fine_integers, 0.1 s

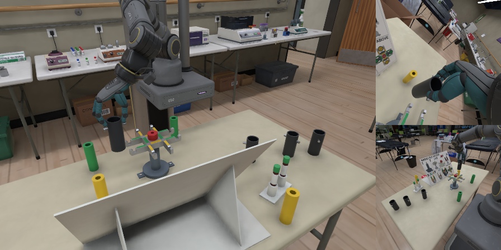R 450 -346 239, 1 0 -100, -21 -98 0, 33, tips 13 16 104, 18 61 105, 4 61 105. Base. Camera 1035 -455 542, -75 43 -49, 50 86 -1
45028,-34557,23922,-31236,3287,-96,3270,1285,1575,10443,1806,6150,10501,361,6060,10505,0,0,0

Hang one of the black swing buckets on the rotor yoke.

47360,-28155,26146,-31128,3975,-59,1774,1396,3200,10097,1742,5143,10275,393,5528,10372,11,-2,0
